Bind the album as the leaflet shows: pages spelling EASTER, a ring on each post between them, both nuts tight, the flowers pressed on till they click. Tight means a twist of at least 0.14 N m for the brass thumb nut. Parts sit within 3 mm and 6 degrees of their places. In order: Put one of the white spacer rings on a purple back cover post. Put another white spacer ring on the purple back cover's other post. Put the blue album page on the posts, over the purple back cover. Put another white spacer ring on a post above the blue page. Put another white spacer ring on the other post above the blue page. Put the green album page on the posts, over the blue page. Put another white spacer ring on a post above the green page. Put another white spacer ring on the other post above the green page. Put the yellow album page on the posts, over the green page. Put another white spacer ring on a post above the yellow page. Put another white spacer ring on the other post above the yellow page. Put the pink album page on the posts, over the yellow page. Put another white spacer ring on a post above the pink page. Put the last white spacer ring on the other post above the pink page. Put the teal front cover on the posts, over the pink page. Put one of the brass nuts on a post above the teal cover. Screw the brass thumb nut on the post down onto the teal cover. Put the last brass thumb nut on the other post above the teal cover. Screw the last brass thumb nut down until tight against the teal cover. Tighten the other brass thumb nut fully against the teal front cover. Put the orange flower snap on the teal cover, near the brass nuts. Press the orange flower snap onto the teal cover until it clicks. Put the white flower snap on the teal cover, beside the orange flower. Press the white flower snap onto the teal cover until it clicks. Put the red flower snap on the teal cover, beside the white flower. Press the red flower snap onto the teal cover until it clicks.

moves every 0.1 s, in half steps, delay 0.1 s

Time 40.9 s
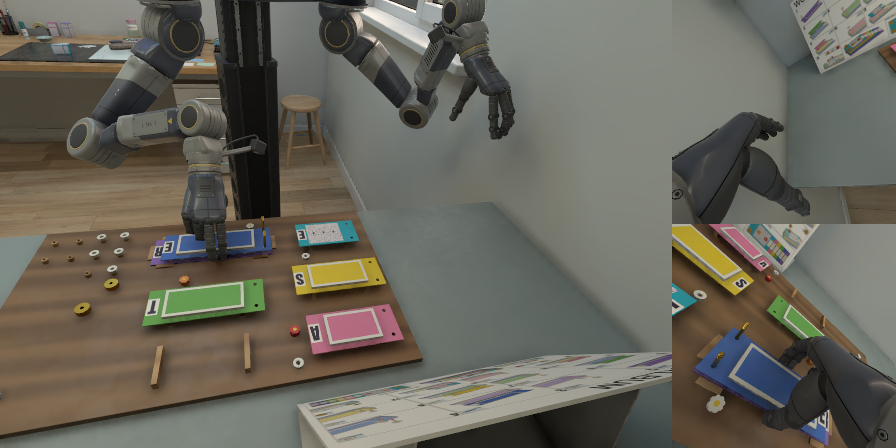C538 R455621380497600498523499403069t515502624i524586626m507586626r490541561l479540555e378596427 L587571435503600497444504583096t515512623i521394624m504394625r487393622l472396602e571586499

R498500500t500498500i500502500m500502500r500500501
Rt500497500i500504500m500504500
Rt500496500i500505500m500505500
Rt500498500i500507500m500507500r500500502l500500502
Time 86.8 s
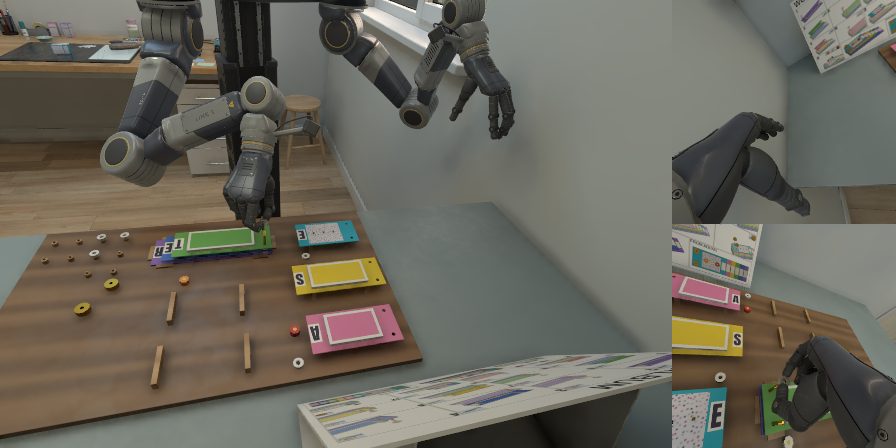C538 R478609380513599496471500404003t518533606i518559608m506543568r490541561l478540555e408593407 L587571435503600497444504583096t515512623i521394624m504394625r487393622l472396602e571586499

R498520500
R498514500
R498508500
R498506500
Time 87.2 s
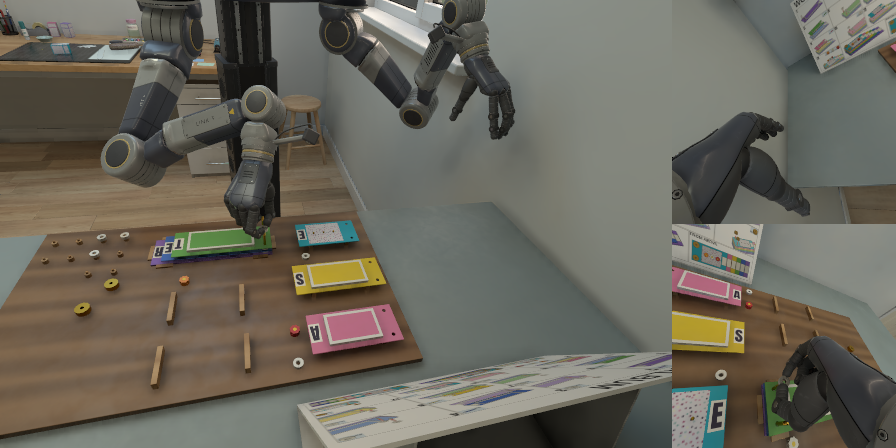C538 R478613380514599496471500404003t518533606i518559608m506543568r490541561l478540555e407594409 L587571435503600497444504583096t515512623i521394624m504394625r487393622l472396602e571586499

R500506502
R500506502
R498508502
R497510503
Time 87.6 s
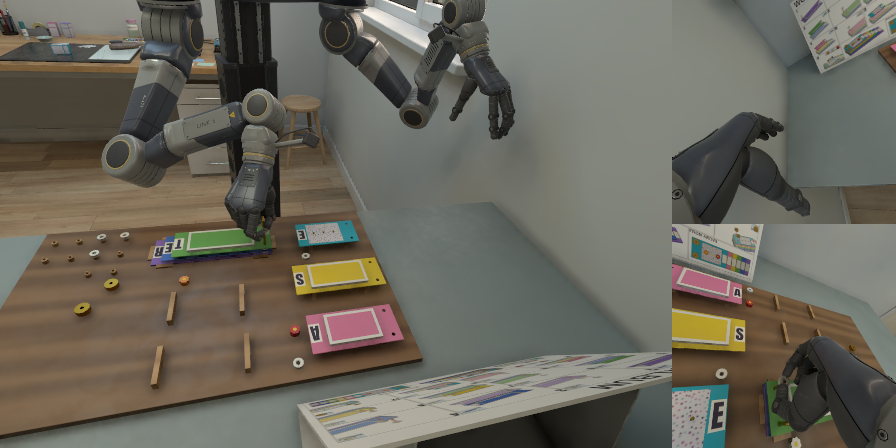C538 R478614380513599496471500404003t518533606i518559608m506543568r490541561l478540555e407595409 L587571435503600497444504583096t515512623i521394624m504394625r487393622l472396602e571586499

R498514502
R498520500
R498524500
R498522500t500501500e495502505
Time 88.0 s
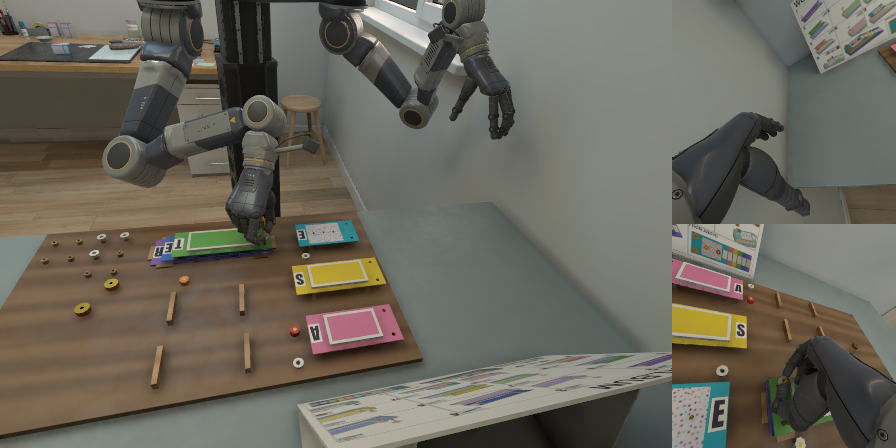C538 R478618380513599496471500404003t518533606i518559608m506543568r490541561l478540555e406597411 L587571435503600497444504583096t515512623i521394624m504394625r487393622l472396602e571586499

R498514500t500501500i500499500
R498506500t500499500i500501500
R498502500t500498500i500502500
Rt500496500i500504500
